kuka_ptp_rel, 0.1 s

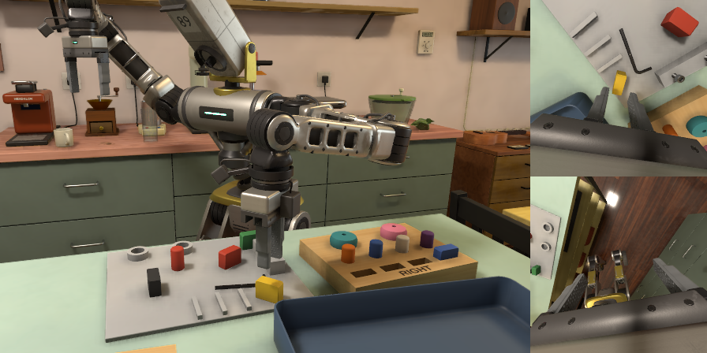R joints 154 38 -120 97 138 -99 50, 358 -186 323, 0 0 -100, 0 -100 0, 110. L joints 85 67 -76 89 -92 100 -62, 453 405 89, 0 0 -100, -99 -11 0, 32. Torso joints 361. Base. Camera 1003 766 408, -80 -54 -27, -56 83 1

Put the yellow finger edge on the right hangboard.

L: PTP_REL {A1 -1.10, A2 0.31, A3 -0.26, A4 0.46, A5 -0.29, A6 -1.28, A7 0.10}
